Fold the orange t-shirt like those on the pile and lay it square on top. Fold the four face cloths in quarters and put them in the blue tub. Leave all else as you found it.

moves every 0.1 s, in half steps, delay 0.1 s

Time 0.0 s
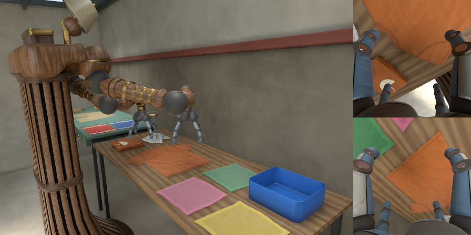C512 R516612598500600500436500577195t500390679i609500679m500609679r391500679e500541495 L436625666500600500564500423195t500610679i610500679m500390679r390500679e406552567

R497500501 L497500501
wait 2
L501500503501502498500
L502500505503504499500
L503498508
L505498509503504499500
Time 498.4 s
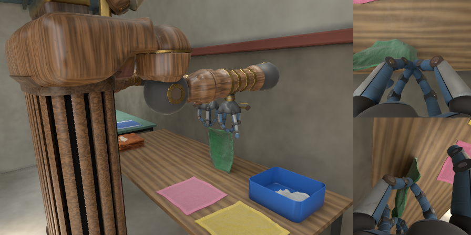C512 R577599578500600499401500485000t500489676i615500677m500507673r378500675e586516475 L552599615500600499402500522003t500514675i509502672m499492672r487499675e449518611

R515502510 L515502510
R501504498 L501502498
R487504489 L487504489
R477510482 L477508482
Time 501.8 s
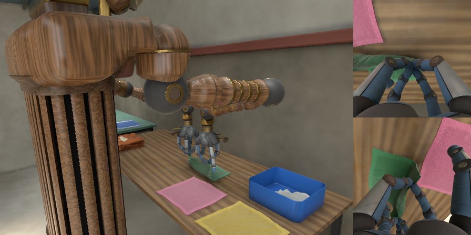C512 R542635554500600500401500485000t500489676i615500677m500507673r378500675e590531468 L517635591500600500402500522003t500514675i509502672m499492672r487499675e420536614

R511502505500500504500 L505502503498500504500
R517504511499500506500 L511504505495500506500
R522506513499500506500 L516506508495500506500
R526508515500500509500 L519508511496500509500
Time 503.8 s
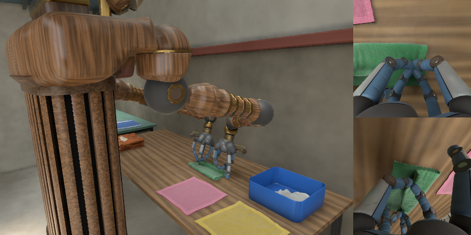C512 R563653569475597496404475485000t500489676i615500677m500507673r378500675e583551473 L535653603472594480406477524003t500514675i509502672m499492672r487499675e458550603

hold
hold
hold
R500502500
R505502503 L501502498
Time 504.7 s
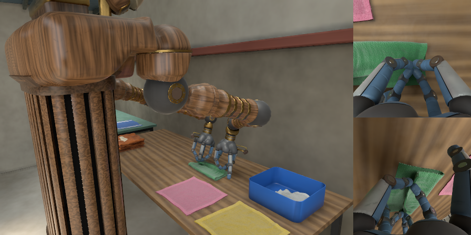C512 R566654571475597496404474485000t500489676i615500677m500507673r378500675e581552475 L536654604472594480406477524003t500514675i509502672m499492672r487499675e459549603

R514506509t500512493m500485490 L504504502t500488493i486498492m501513492r518501489
R510502507502502496500t500509495m500488493 L505502504504500497500t500490494i489498494m501510494r515501491
R510502503501504494500t500508495m500490494r494500497 L504500506504500495500t500491495i490498495m501509495r513501492
R509500500501504494500t500505497i508500496m500495497 L505498507504500493500t500495497i495498498m501504498r508501495
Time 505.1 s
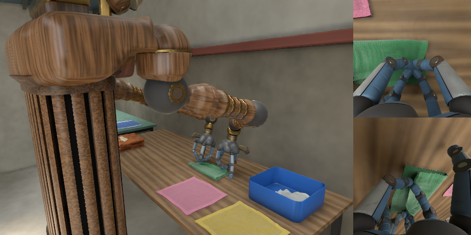C512 R569655573476597497404476486000t500488676i615500677m500507674r377500675e579553477 L537655605473595482405478524003t500514676i509502673m499492672r487499675e460550602

R508500502501504494500t500498500i520500489m500505502r488500492 L507500508504500493500t500503501i506498503m501494503r498501500
R510500503501504494500t500491503i522500487m500513505r485500489 L505500507505500494500t500509503i514498506m501485506r489501504
R511500501501504494500t500492503i521500486e500488504 L506500505505500494500i514498506m500485506r490501504
R509498500501504494500t500489503i514500489m500514504r492500493 L505500507505500494500t500511502i514499504m500486504r488501503
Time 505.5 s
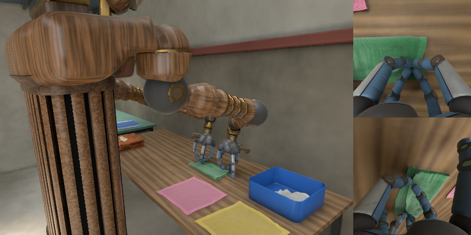C512 R571655574480598497403480489011t500483678i634500667m500514676r364500666e579552477 L538655607478596485405481523017t500520677i517500677m500483676r482500677e458549603

R508498502502504492500t500496501i509500493m500506502r492500493 L505500507505500494500t500504501i506500501m500494502r495500501
R509500500502504492500t500494500m500507501 L505498507504500493500t500506500i507500500m500493500r493500500
R509500500501504494500m500504500 L507498508504500493500m500496500
R510500503501504494500 L511500510505500494500
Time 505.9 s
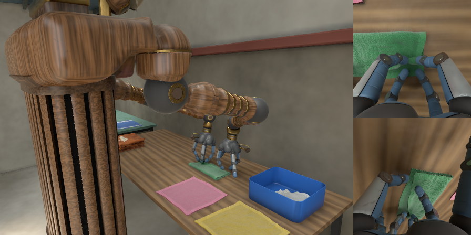C512 R573655575485599499401485492029t500475679i646500657m500524679r355500659e580550477 L540655609482598487404486523035t500528679i527500679m500473679r473500679e456549604

R508500506502504492500 L514502511505500494500
R511500505501506489500 L519502516507500490500
R513500504500508487500 L517502520508500488500
R513500502501510485500 L513500520509500486500e490494506
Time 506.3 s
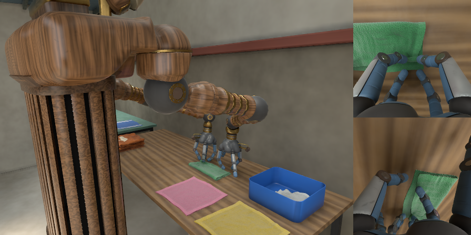C512 R576655576492600500400492496034t500473679i646500658m500526679r355500658e579548478 L544655613488599492403490522039t500530679i530500679m500471679r470500679e456549604

R510498498500512487500 L508494520509500486500
R511482492500516491500 L499474524508500488500
R515466487500520496500 L490456529507500490500
R516456481500520500500 L482448529506500492500
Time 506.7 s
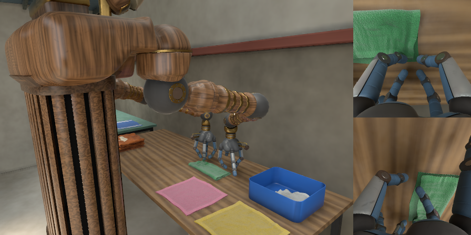C512 R579653576500600500400500507034t500473679i646500658m500527679r355500658e580545479 L545652619497600498402497522039t500530679i530500679m500471679r470500679e451546607

R513458478500522500500e524470478 L478450527503500495500e466472515
R507460477500522500500e522470477 L475456524e472470513
R502464474499522502500e520476477 L471456524
R494468471499520502500e520480472 L469460518
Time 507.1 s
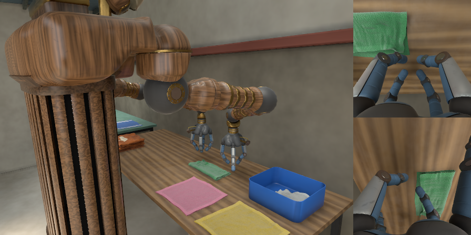C512 R582644571501600500403500523034t500473679i646500658m500527679r355500658e585539473 L541641625500600500402500522039t500530679i530500679m500471679r470500679e443540610

R490470471500518500500e519480474 L469462518
R488476470500518500500e517482479 L471468515
R487480472499516502500 L471470515
R488484474499514502500 L473474509
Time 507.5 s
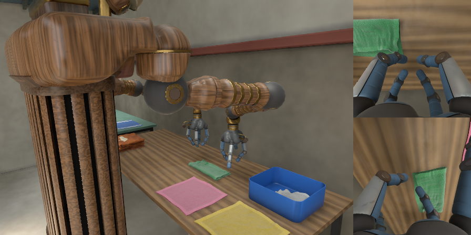C512 R580637565501600500407500537034t500473679i646500658m500527679r355500658e590534467 L534633629500600500402500522039t500530679i530500679m500471679r470500679e435535613

R488486479500510500500 L478482505
R493492488 L487492500
R498498495499502502500
hold
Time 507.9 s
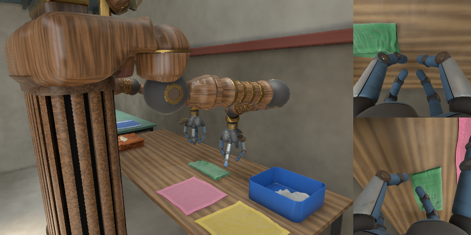C512 R578635562501600501410500543034t500473679i646500658m500527679r355500658e593532464 L530630630500600500402500522039t500530679i530500679m500471679r470500679e431532614

hold
hold
hold
R495500497500502500500t500497500m500503500 L494498504t500503500i503500500m500497500r497500500
R490502497500506500500t500498500 L487498509
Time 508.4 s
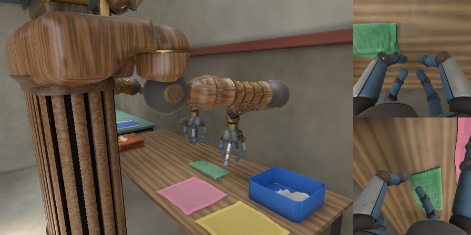C512 R578635562500600500410500544034t500473679i646500658m500527679r355500658e593532464 L530630630500600500402500522040t500530679i530500679m500471679r470500679e431532614

R487502496502510501500t500497500m500503500 L482498514t500505500i505500500m500494500r495500500
R487502496502514501500m500502500 L479498516t500503500i503500500m500497500r497500500
R485506495502514501500 L475498519t500505500i505500500m500494500r495500500
R482508496501516503500 L474498521t500503500i503500500m500497500r497500500e486496502
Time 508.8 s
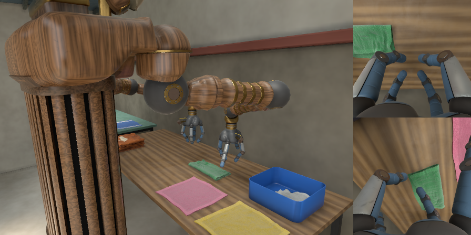C512 R575635561499600501414499551040t500470679i646500658m500530679r355500658e593532463 L526629634500600500402500522049t500535679i534500679m500466679r466500679e428532614

R484510497503518504500 L473498523t500506500i506500500m500494500r494500500e486492502
R484512497504518502500 L471496524t500502500i503500500m500497500r497500500
R482518496502518501500e498510499 L468496524t500506500i507500500m500494500r494500500
R481520498501520503500e496510503 L467496526t500502500i503500500m500497500r497500500
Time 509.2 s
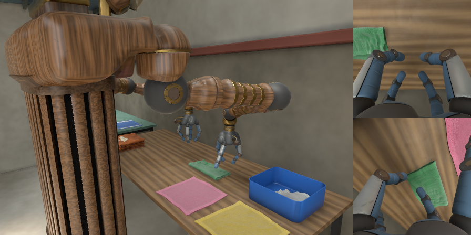C512 R572638561498600503422497562041t500470679i646500658m500530679r355500658e593534462 L520629639500600499402500522059t500540679i539500679m500461679r461500679e423531614

R483522498503520504500e497514501 L467498526t500505500i505500500m500495500r495500500
R484524497503520504500 L467498526
R484526497504520502500 L469496527
R486528497504520502500 L467496526
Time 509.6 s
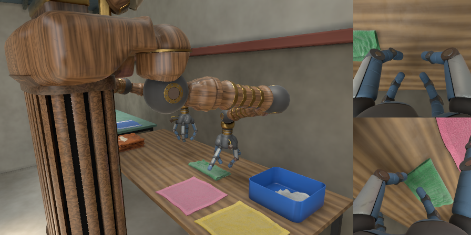C512 R568643561496600504432494573041t500470679i646500658m500530679r355500658e593537462 L513628646500600499402500522069t500544679i544500679m500456679r456500679e418531615

R486528497501518503500 L468496524
R487528498501518503500 L471498524
R489532499502514501500 L473498524e485492499
R489534499502508501500e493518505 L474496521
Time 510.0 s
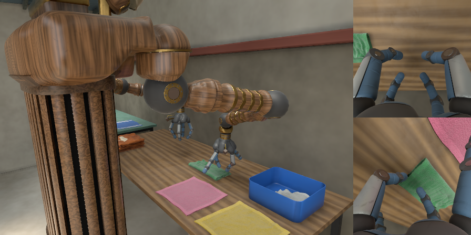C512 R565649561496600506443493582041t500470679i646500658m500530679r355500658e592542462 L506628652500600499402500522070t500545679i545500679m500455679r455500679e413531614

R491536500e491518509 L478496518
R494538499e489522508 L479498516
R497536496e491522505 L480500515
R501528498 L484498510
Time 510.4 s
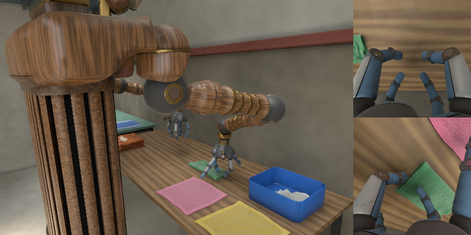C512 R563657562495600506445492583041t500470679i646500658m500530679r355500658e590546464 L501627656500600499402500522070t500545679i545500679m500455679r455500679e410530614

R501516498 L492500503
hold
L501500498
Rt500499500
hold
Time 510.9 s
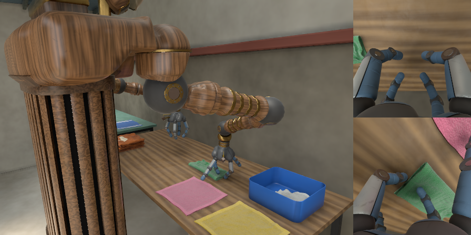C512 R564659562496600506445492583040t500471679i646500658m500530679r355500658e589548464 L500627657500600500402500522070t500545679i545500679m500455679r455500679e409530614

Rt500498501
Rm499501501
L502498496
Rt500498501
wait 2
R498506499502500501500t500501500m500498499
R497506501t500506498i498500502m500491497r504500503
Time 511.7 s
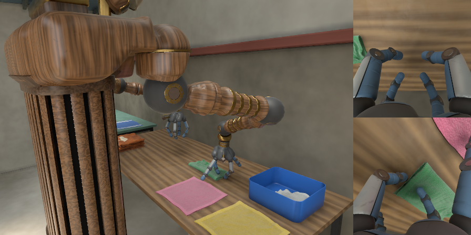C512 R564659562496600507445492583040t500470678i646500658m500530679r355500658e589548464 L500627657500600500402500522070t500545679i545500679m500455679r455500679e409529614

R496506503502500501500t500512495i494500505m500483492r508500506
R495506502502500501500t500512494i490500508m500482491r508500506
R496502500504500502500t500514493m500479489r508500506 L499500497
R497500501t500511494i492500506m500484491r508500506
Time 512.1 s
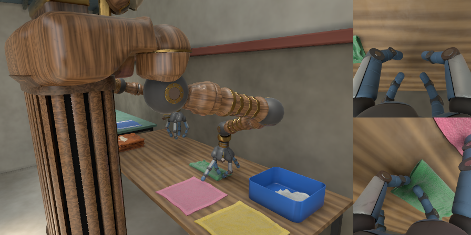C512 R563660563495600508445491583013t500482673i639500664m500514671r362500663e589549464 L500627657500600500402500522070t500545679i545500679m500455679r455500679e409529614

R497498501504500502500i492500506m500490494r508500505
R496500503t500507497i492500505m500491496r508500505
R497500501504500502500i492500505r508500505
R497500501504500502500t500508496i493500504m500490495r508500505
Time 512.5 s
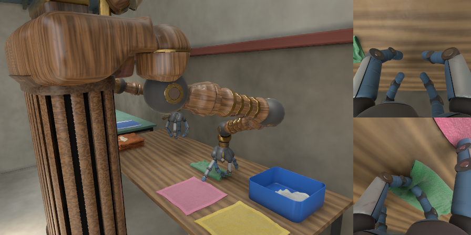C512 R562660564494599510446488583003t500486673i629500670m500508669r371500670e589549463 L500627657500600500402500522070t500545679i545500679m500455679r455500679e409529614

R497500501504500502500t500511495i492500504m500488494r508500504
R496502503504500502500t500513495m500487494r508500504
R497502501505500503500i494500503r507500504
R497502501505500503500t500513493i494500503m500485491r505500503
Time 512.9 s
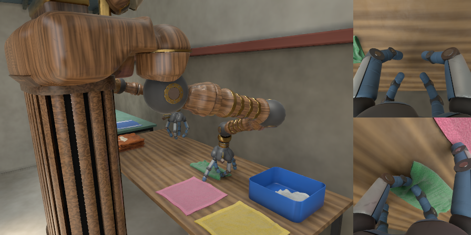C512 R562660565492599512446485583002t500487675i621500675m500508671r380500675e589550462 L500627657500600500402500522070t500545679i545500679m500455679r455500679e409529614

R497502501505500504500t500514492m500484490
R497504501505500504500
Rm500483489
hold
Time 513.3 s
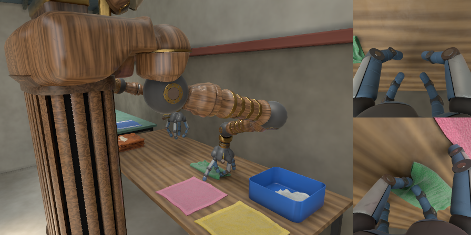C512 R561660565490598515446481582001t500488675i616500677m500509673r384500677e590551460 L500627657500600500402500522070t500545679i545500679m500455679r455500679e409530614

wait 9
R498494499
R498486499
R497478501e504484502
R496472503e504478506
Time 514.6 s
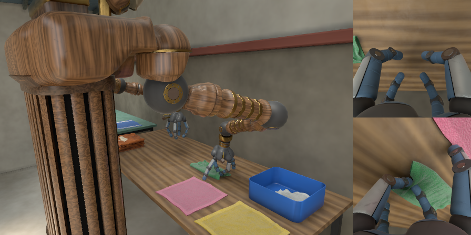C512 R561658565490598516446481582001t500488675i616500677m500508673r384500677e591551460 L500627657500600500402500522070t500545679i545500679m500455679r455500679e409530614

R494468508
R490466511
R488466516
R486466520498500499500
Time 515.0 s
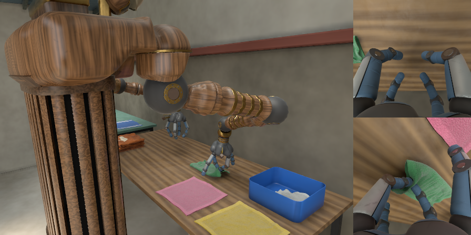C512 R560651567490598516446481582001t500488675i616500677m500508673r384500677e591547461 L500627657500600500402500522070t500545679i545500679m500455679r455500679e409530614

R482466527496500498500
R477468533495500496500
R473472538492500494500e468474562
R472476540492500494500
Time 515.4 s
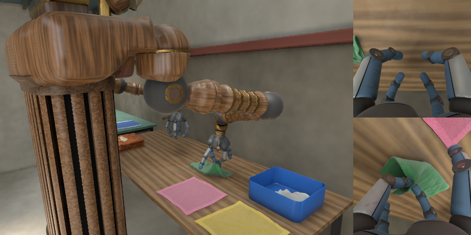C512 R556644573491599513446484583001t500488675i616500677m500508673r384500677e588543468 L500627657500600500402500522070t500545679i545500679m500455679r455500679e409530614

R481486526
hold
hold
R502500496
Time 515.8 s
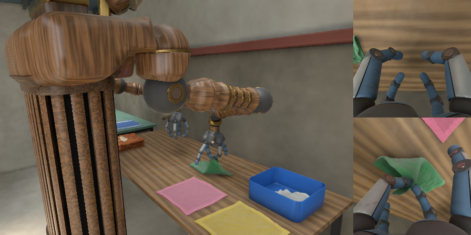C512 R552641579494599509446489583001t500488675i616500677m500508673r384500677e583540476 L500627657500600500402500522070t500545679i545500679m500455679r455500679e409530614

hold
hold
hold
R503502495
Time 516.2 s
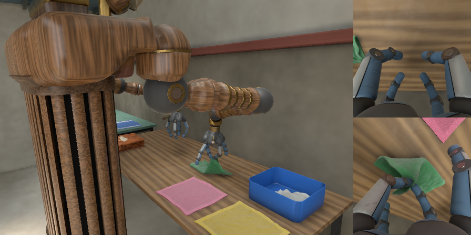C512 R552641579494599510446489583001t500488675i616500677m500508673r384500677e583540476 L500627657500600500402500522070t500545679i545500679m500455679r455500679e409530614

R513510478504500502500
R524520460506500505500
R525526452508500506500e533520442
R523530458509500504500e526518451
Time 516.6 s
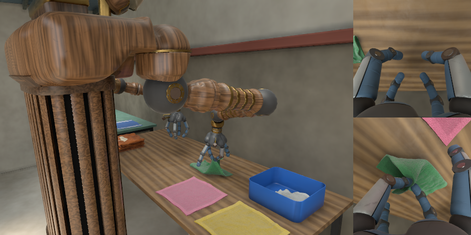C512 R555643575492599512446486583001t500488675i616500677m500508673r384500677e587542471 L500627657500600499402500522070t500545679i545500679m500455679r455500679e409530614

R518534467505500503500e516520463
R516536472e508522475
R513536478e503520484
R511536483
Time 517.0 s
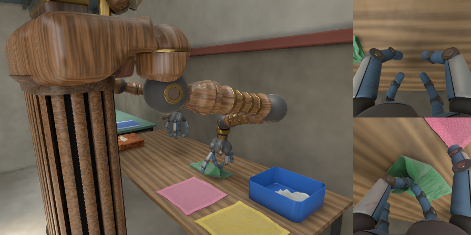C512 R559650568490598516446481582001t500488675i616500677m500508673r384500677e591546462 L500627657500600500402500522070t500545679i545500679m500455679r455500679e409529614

R507532486
R505528489
R504520491
R504510493t500512492m500484489
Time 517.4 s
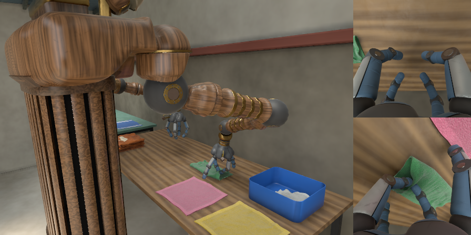C512 R561657565490598516446481582001t500488675i616500677m500508673r384500677e591550460 L500627657500600500402500522070t500545679i545500679m500455679r455500679e409530614

R501502494498500499500t500511493m500485490
R500500496496500498500m500486491
R500498496495500496500t500507496i507500496m500491495r493500496
R500498496495500496500t500498501i517500491m500504502r483500491
